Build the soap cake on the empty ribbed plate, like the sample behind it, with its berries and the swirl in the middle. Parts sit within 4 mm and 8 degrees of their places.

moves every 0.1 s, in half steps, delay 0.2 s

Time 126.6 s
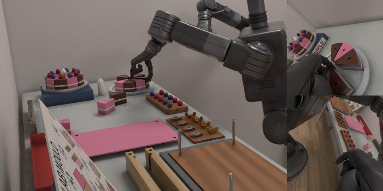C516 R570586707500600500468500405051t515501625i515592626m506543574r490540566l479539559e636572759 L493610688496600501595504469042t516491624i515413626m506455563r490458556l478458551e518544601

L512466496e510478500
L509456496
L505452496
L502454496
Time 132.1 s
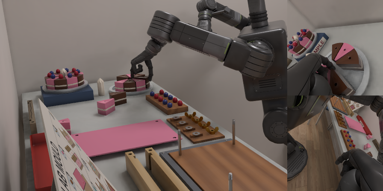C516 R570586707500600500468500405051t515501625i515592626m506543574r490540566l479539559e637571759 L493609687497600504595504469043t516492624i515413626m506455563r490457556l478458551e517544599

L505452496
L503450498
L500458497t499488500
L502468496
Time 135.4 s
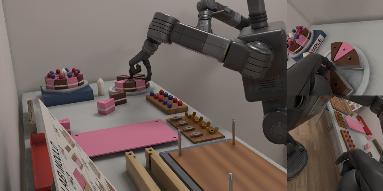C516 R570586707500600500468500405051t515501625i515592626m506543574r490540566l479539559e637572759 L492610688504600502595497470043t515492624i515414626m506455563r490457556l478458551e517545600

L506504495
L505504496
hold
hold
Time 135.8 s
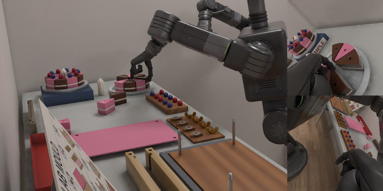C516 R570586707500600500468500405051t515501625i515592626m506543574r490540566l479539559e637572759 L493610688496600505595505469043t515492624i515413626m506455563r490457556l478458551e517544600

L504498495500502500500
L504494495
L500494497498502494500
L496496501497502490500
L494498502
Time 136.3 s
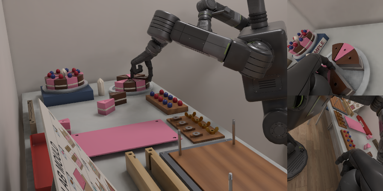C516 R570586707500600500468500405051t515501625i515592626m506543574r490540566l479539559e637572759 L493610687496600505595505469043t515492625i515413626m506455563r490457556l478458551e517543599

L496500501
L502500499502500503500e505492504
L505500496504500509500e507486502
L509502496504500512500
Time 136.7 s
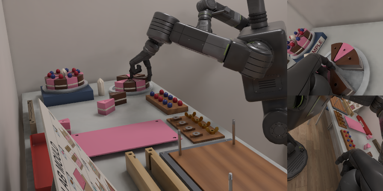C516 R570586707500600500468500405051t515501625i515592626m506543574r490540566l479539559e637572759 L492610688501600504595500468043t515492625i515413626m506455563r490457556l478458551e517545599

L509500496504500512500
L506502495503500508500
hold
hold
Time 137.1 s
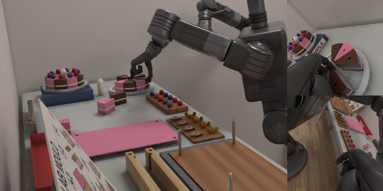C516 R570586707500600500468500405051t515501625i515592626m506543574r490540566l479539559e637572759 L493610688494600506595507468043t515492625i515413626m506455563r490457556l478458551e518543600

hold
L502498496t500494500i501506500
Lt500501500i500501500
Li500499500
Lt500502500i500499500
Lt500502500i500498500
Lt500503500i500498500
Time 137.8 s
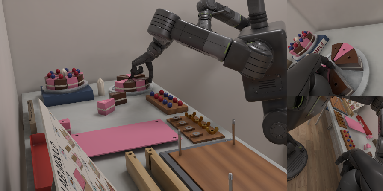C516 R570586707500600500468500405051t515501625i515592626m506543574r490540566l479539559e637572759 L493611688493600507594509468045t515493625i515411625m506455563r490457556l478458551e518542599

Lt500503500i500497500
Lt500503500i500498500m500500502r500501501l500501501
Lt500503500m500501506r500501502
Lm500502507r500500505l501502505
Lm500501507r500501504l501501503
Lm500500506r500501507l501501506
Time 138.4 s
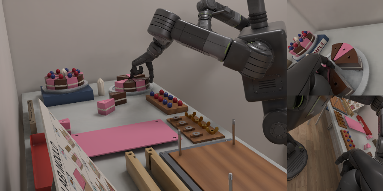C516 R570586707500600500468500405051t515501625i515592626m506543574r490540566l479539559e637572759 L493611688493600507594509468051t515497625i515408625m506456565r490458557l478459551e518542599

hold
Lr500501505l500501504
L500490497m500500501r500500502
L500478497500498500500
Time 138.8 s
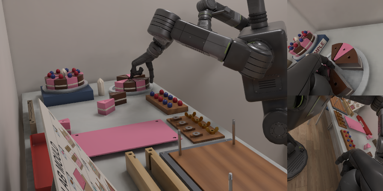C516 R570586707500600500468500405051t515501625i515592626m506543574r490540566l479539559e637572759 L493611688493600507594509468051t515498625i515408625m506457573r490459564l479460557e518542599

L494464482500492500500
L485452459499482498500
L468456427499470498500t500505500i500495500
L453470396498454497500e496476448
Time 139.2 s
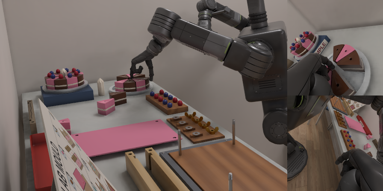C516 R570586707500600500468500405051t515501625i515592626m506543574r490540566l479539559e637572759 L492608687493600506595509470051t515498625i515408625m506457574r490460566l478461559e518541598

L441490374498446497500i500496500e494482445
L438496366496440495500e493488440
L438500362496440495500e492494436
L439500364498440494500e492500439
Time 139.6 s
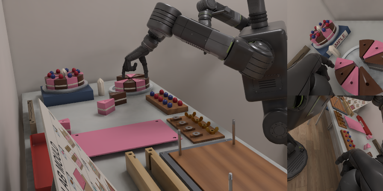C516 R570586707500600500468500405051t515501625i515592626m506543574r490540566l479539559e637572759 L484602669493600504600507496058t515503625i515403625m506457574r490460566l478461559e517537589

L436500360498438494500e493502440
L436500363499438496500e494506442
L440502368499442496500e496506448
L443502376499446496500
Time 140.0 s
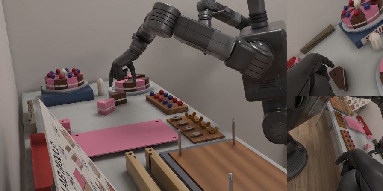C516 R570586707500600500468500405051t515501625i515592626m506543574r490540566l479539559e637571759 L472602643496600501594503535059t515503625i515403625m506457574r490460566l478461559e516536576

L455500399499456496500
L470500433500470497500
L487500465500486500500
L496498485500494500500
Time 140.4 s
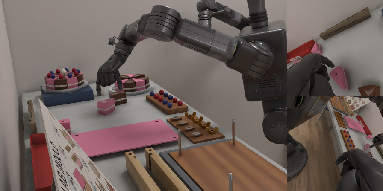C516 R570586707500600500468500405051t515501625i515592626m506543574r490540566l479539559e637571759 L462603620500600500575500566059t515503625i515403625m506457574r490460566l478461559e515538566

hold
hold
hold
hold
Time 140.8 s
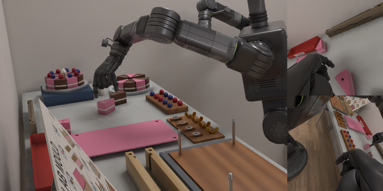C516 R570586707500600500468500405051t515501625i515592626m506543574r490540566l479539559e637571759 L460603616500600500570500571059t515503625i515403625m506457574r490460566l478461559e515539565

hold
L500498500
L501500502
hold
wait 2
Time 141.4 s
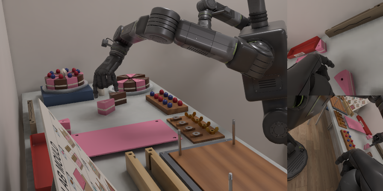C516 R570586707500600500468500405051t515501625i515592626m506543574r490540566l479539559e637571759 L460603616500600500571500571059t515503625i515403625m506457574r490460566l478461559e515539565

L502510496
L500522497t500499500i500502500
L500536497
L500538497t500494501i500507501m500500499r500500499l501500499
L502534496t500498500i500502500m500500501r500500501l501500500
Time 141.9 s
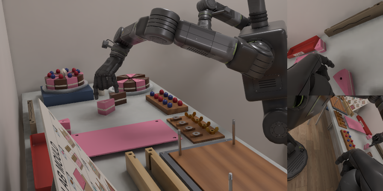C516 R570586707500600500468500405051t515501625i515592626m506543574r490540566l479539559e637571759 L460605616500600500571500571058t515503625i515403626m506457574r490460566l478461559e514540565

L500524497t500497500i500503500m500500499r500501500e498506501
L500512497t500502499i500498499m500500501r500500501l500500501
Lt500501500i500501500
Lt500501500i500498500
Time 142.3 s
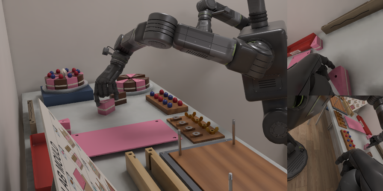C516 R570586707500600500468500405051t515501625i515592626m506543574r490540566l479539559e637571759 L460612616500600500571500571053t515500625i515408626m506457574r490460566l479461559e513543565

Lt500498500i500503500
Lt500497500i500504500
hold
Lt500497500i500504500
Lt500497500i500504500
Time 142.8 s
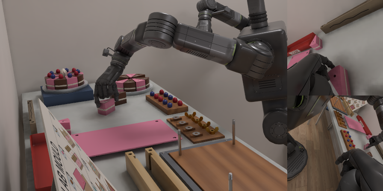C516 R570586707500600500468500405051t515501625i515592626m506543574r490540566l479539559e637572759 L460612616500600500571500571051t515499625i515410626m506457574r490460566l479461560e513543566

Li500504500
Lt500497500i500504500
Li500499500
Lt499499500i500502500
Lt500494500i501507500m500500498r500500498l500500498
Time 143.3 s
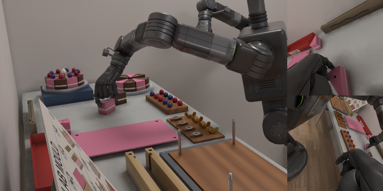C516 R570586707500600500468500405051t515501625i515592626m506543574r490540566l479539559e637572759 L460613616500600500571500571045t515496625i515414626m506457574r490460566l479461560e513543566

Lt500490500i501512500m500500497r500500497l501500497
Lm500500497
Lt501488500i501512499m500500497r500500497l501499497
Lm500500497r500500497
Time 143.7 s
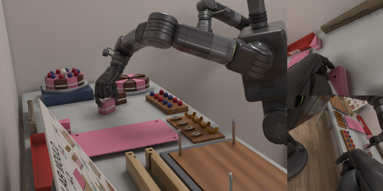C516 R570586707500600500468500405051t515501625i515592626m506543574r490540566l479539559e637572759 L460613616500600500571500571044t515495625i515416626m506456572r490460564l479461558e513543566

Li500511499m500500497l500500498
Lm500500497r500500497l500500498
hold
Lm500500497r500499497l500499498
L502492499
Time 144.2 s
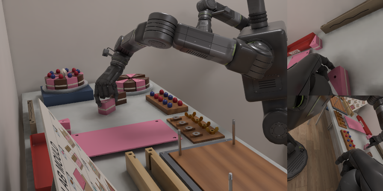C516 R570586707500600500468500405051t515501625i515592626m506543574r490540566l479539559e637572759 L460613616500600500571500571044t515495625i515416625m506456568r490460561l479460555e513543566

L502482499m500500497r500499498l500499498
L502460503500502500500
L503432510498506501500m500499498r500499498
L506414538498516501500
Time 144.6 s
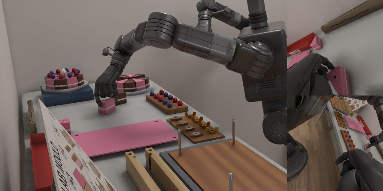C516 R570586707500600500468500405051t515501625i515592626m506543574r490540566l479539559e637572759 L460612616500600500571500571044t515495625i515416625m506456565r490459558l479459552e513542566

L509414573500530503500e515464541
L513434605498542504500m500499499r499499499l500499499e512472560
L515462624496550505500e509484573
L516484635496554505500e506500578
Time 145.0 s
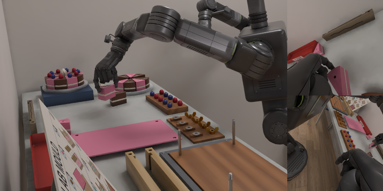C516 R570586707500600500468500405051t515501625i515592626m506543574r490540566l479539559e637572759 L460598623500600499577501563044t515495625i515416625m506455563r490458556l478459551e515537569

L517496637499556506500e503510575
L517498637501556504500e505516574
L517496634502556506500e506518572
L517498637502556506500e509524576
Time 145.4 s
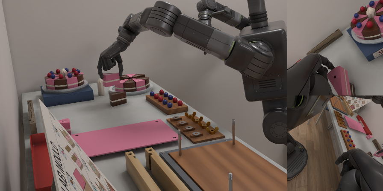C516 R570586707500600500468500405051t515501625i515592626m506543574r490540566l479539559e637571759 L463593648496600498594504533044t516495625i515416625m506455562r490457556l478458551e517536584

L516498635500556507500e512530576
L516500630502554506500e508542574
Re502502499 L515504621502550506500e503560568
L509504593504538505500e501562554
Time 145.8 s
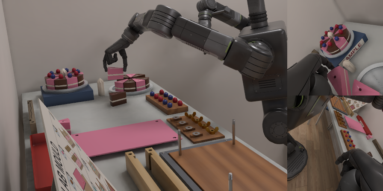C516 R570586707500600500468500405051t515501625i515592626m506543574r490540566l479539559e637572759 L465593675492600500600508497044t516495625i515416625m506455562r490457556l478458551e518540598

L506508555502524503500e500546537
L502502523504512502500e498524514
L502500506
hold
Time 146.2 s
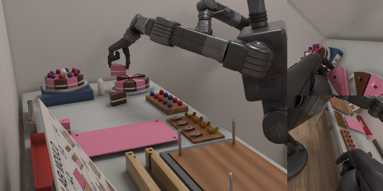C516 R570586707500600500468500405051t515501625i515592626m506543574r490540566l479539559e637571759 L467594694490599502595510471044t516495625i515416625m506455562r490457556l478458551e519550609

hold
hold
L500502497502502499500
L498510497e494518499
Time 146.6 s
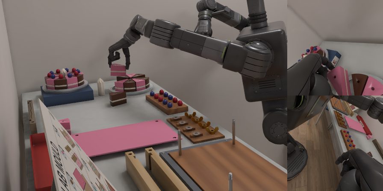C516 R570586707500600500468500405051t515501625i515592626m506543574r490540566l479539559e636572759 L467595696490599504594511469044t516495625i515416625m506455562r490457556l478458551e519551609

L498524497502502499500e488536501
L500536497t499488500e487544500
L502542496e488546497
L502542496
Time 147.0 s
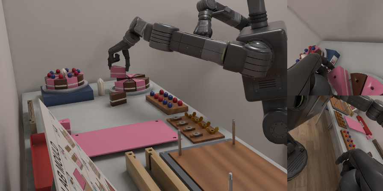C516 R570586707500600500468500405051t515501625i515592626m506543574r490540566l479539559e637572759 L467598696491599505594510468044t516495625i515416625m506455562r490457556l478458551e517554608

L500536497
L503530498
L503520498e498524504
L505512496e497524502
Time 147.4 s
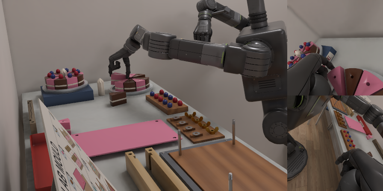C516 R570586707500600500468500405051t515501625i515592626m506543574r490540566l479539559e637572759 L467606696491599505594510468044t514495625i515416625m506455562r490457556l478458551e515561608

L506504495500500497500
L511502494499500496500
L506498495497500492500
L500500497494500489500t501488500
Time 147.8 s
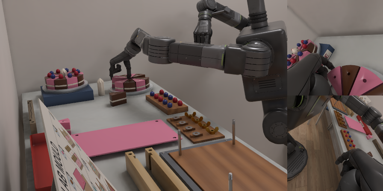C516 R570586707500600500468500405051t515501625i515592626m506543574r490540566l479539559e637572759 L468609695492600505594509468044t514495625i515416625m506455562r490457556l478458551e515565607

L494502499495500486500
L494504502496500488500
L497502500498500491500
hold
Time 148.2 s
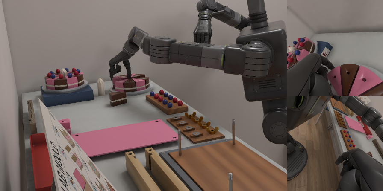C516 R570586707500600500468500405051t515501625i515592626m506543574r490540566l479539559e637572759 L468610695499600502595502468044t515495625i515416625m506455562r490457556l478458551e516565610

hold
hold
L500498497
Lt501491500i501508500
Lt500497500i500503500
